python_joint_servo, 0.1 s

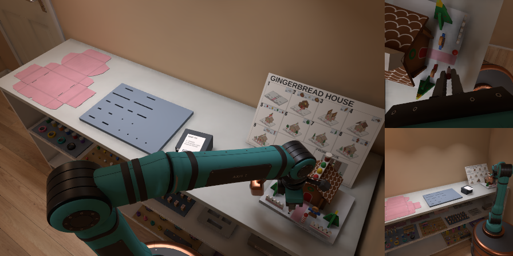R joints 56 -11 119 -5 65 -150, 324 -422 82, 1 -14 -99, -100 -10 1, 12. Camera -227 -277 959, 66 21 -72, 25 -97 -5
arm.servo_j([0.982, -0.189, 2.077, -0.080, 1.129, -2.621])
arm.gripper.move(0.012)

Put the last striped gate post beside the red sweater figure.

arm.servo_j([0.982, -0.187, 2.082, -0.080, 1.123, -2.621])
arm.gripper.move(0.000)
